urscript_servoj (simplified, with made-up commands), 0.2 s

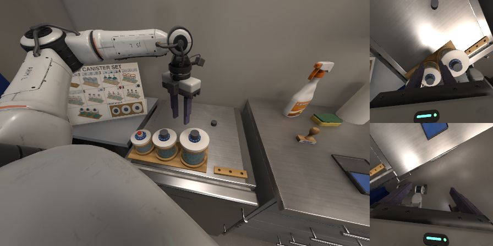R joints -22 132 34 107 -51 84 -138, 400 -300 245, 0 0 -100, -11 -99 0, 128. L joints 122 62 -111 109 -74 93 -136, 415 311 165, -1 0 -100, -1 -100 0, 48. Torso joints 353. Base. Head 40 42. Camera 134 54 479, 57 48 -67, 64 -76 0
right: servoj([-0.3838, 2.3104, 0.6021, 1.8647, -0.8962, 1.4626, -2.4104])
right: rq_move(0)
left: servoj([2.1294, 1.0867, -1.9459, 1.9060, -1.2846, 1.6172, -2.3719])
left: rq_move(160)
set_torso([0.353])
set_base([0.000, 0.000, 0.0000])
set_head([0.7007, 0.7332])

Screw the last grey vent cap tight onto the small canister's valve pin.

right: servoj([-0.3851, 2.3096, 0.6017, 1.8648, -0.8963, 1.4614, -2.4109])
left: servoj([2.0742, 0.9474, -1.9774, 1.7224, -1.2846, 1.5393, -2.1143])
set_base([0.000, 0.000, 0.0001])
set_head([0.6989, 0.7331])
